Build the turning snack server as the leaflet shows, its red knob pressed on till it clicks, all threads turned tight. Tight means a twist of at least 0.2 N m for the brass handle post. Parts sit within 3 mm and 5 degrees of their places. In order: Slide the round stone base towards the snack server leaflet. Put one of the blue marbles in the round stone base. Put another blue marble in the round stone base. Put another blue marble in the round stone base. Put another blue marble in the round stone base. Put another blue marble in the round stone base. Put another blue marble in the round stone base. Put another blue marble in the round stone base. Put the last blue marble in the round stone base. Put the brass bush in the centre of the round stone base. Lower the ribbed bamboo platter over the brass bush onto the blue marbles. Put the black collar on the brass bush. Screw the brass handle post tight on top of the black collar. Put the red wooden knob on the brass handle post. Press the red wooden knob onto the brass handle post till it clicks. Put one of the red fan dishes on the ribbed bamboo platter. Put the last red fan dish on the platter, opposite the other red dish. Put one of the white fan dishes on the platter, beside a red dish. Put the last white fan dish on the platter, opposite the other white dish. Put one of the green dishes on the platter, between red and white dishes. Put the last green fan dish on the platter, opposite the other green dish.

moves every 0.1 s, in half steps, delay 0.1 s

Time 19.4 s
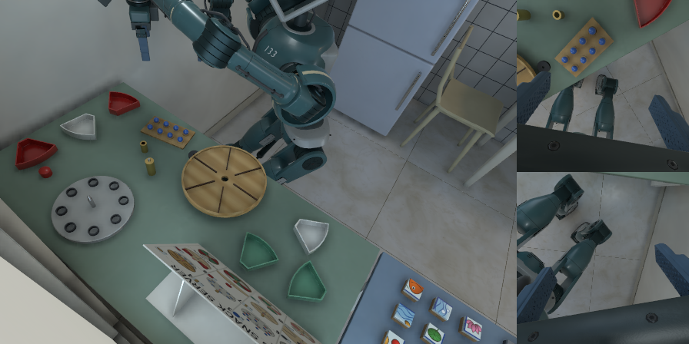C553 R485657482500600499405501531110e475588556 L432637466500600499485501599110e483595413

B514489471
B509493481
hold
hold
hold
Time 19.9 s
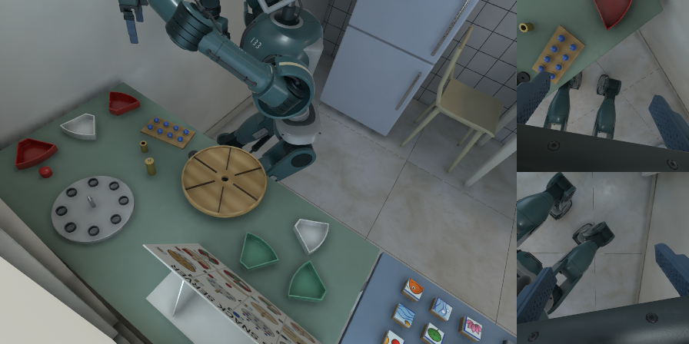C553 R480657489500600499407501536110e475588563 L427637476500600499491501600110e475595420

hold
hold
hold
hold
L496510474500494500460
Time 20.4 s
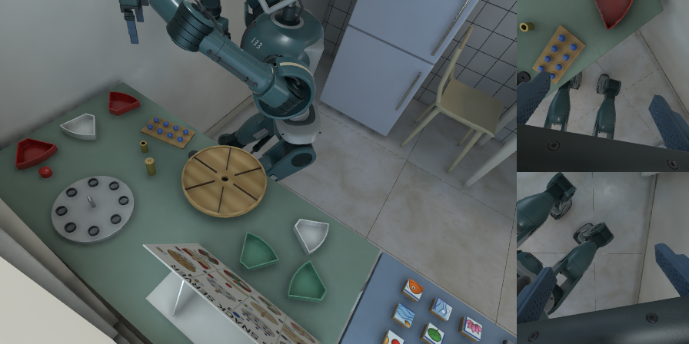C553 R480657489500600499407500536110e475588563 L427637476500600499490501600110e475595420

L491522447500486500460
L485534410500476500460
L483542388500470500460
L481548377500466500460e519518409
L479548375500466500460e523518417
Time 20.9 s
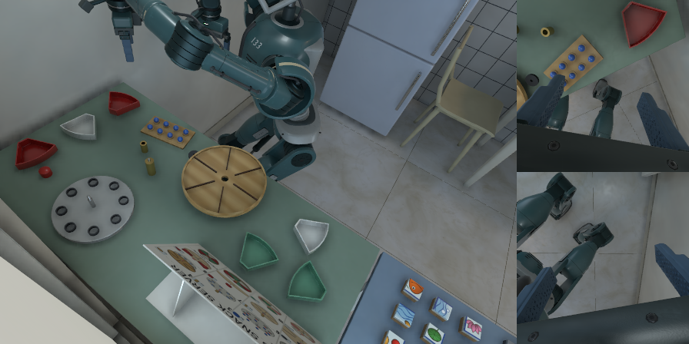C553 R480657489500600499407500536110e475588563 L423646452500600499469500595073e477599401

L479548375500466500462e524522424
L480548372500466500500e524528429
L480550372500466500500e524530437
L480548372500466500500e523530444
L480548372500464500500e521530450
